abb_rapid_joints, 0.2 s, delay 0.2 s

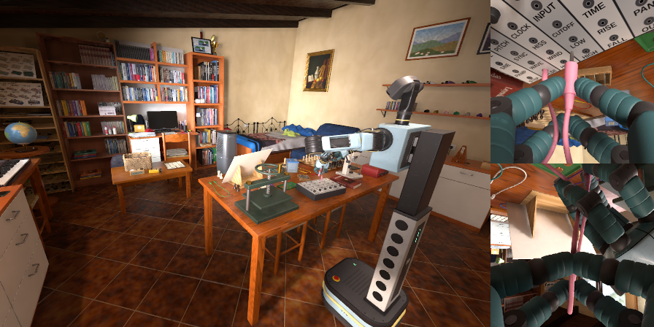R joints 71 42 -96 135 11 -55 -19, 422 38 1046, 62 61 -50, -70 71 0, 0, tips 19 -4 110, 19 6 109, -19 7 129, -19 -6 129. L joints 80 56 -108 127 -141 41 136, 448 76 947, 46 -44 -77, 72 70 2, 4, tips 18 8 130, 19 -12 131, -19 -7 133, -19 2 130. Torso joints 772. Base. Camera -395 1305 1457, 78 -53 -33, -55 -83 4
T_ROB_R: MoveAbsJ [71.2,41.9,-96.5,135.4,11.4,-54.6,-19.3], vmax, fine, tool0;
T_ROB_R: g_MoveTo 0.0;
T_ROB_R: Set_thumb [18.6,-4.2,109.6];
T_ROB_R: Set_index [18.6,6.0,109.3];
T_ROB_R: Set_middle [-18.6,6.5,129.3];
T_ROB_R: Set_ring [-18.6,-6.5,129.4];
T_ROB_L: MoveAbsJ [79.5,55.7,-108.0,126.6,-141.5,41.2,136.2], vmax, fine, tool0;
T_ROB_L: g_MoveTo 3.7;
T_ROB_L: Set_thumb [18.1,8.0,129.6];
T_ROB_L: Set_index [18.6,-11.9,130.6];
T_ROB_L: Set_middle [-18.6,-7.0,133.3];
T_ROB_L: Set_ring [-18.6,1.8,129.9];
Set_torso [771.7];
Set_base [0.0,0.0,0.0];

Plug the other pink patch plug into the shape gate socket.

T_ROB_R: MoveAbsJ [64.6,36.4,-99.4,132.8,1.9,-57.7,-16.4], vmax, fine, tool0;
T_ROB_R: Set_thumb [18.6,9.8,96.6];
T_ROB_R: Set_index [18.6,-14.6,87.5];
T_ROB_R: Set_middle [-18.6,2.7,127.7];
T_ROB_R: Set_ring [-18.6,-2.7,127.8];
T_ROB_L: MoveAbsJ [69.6,53.8,-109.8,119.3,-153.8,34.9,140.3], vmax, fine, tool0;
T_ROB_L: g_MoveTo 0.0;
T_ROB_L: Set_thumb [18.2,-17.8,113.7];
T_ROB_L: Set_index [18.6,26.9,102.0];
T_ROB_L: Set_middle [-18.6,36.3,97.1];
T_ROB_L: Set_ring [-18.6,-32.9,100.6];
Set_torso [772.8];
Set_base [-0.2,0.3,0.1];
